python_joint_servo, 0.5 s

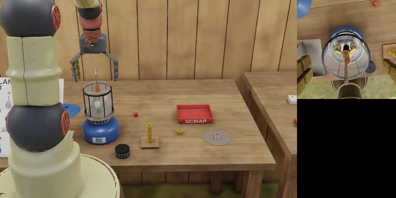R joints 2 14 27 92 0 47 1, 598 -17 249, 0 0 -100, -4 -100 0, 132. Torso joints 247. Base. Camera -600 -268 825, 88 4 -48, 4 -100 -1
arm.servo_j([0.032, 0.240, 0.463, 1.611, -0.001, 0.821, 0.009])
arm.gripper.move(0.132)
torso.move(0.247)
base.move(0.000, 0.000, 0.000)

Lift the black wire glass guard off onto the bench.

arm.servo_j([0.033, 0.289, 0.470, 1.637, -0.001, 0.732, 0.007])
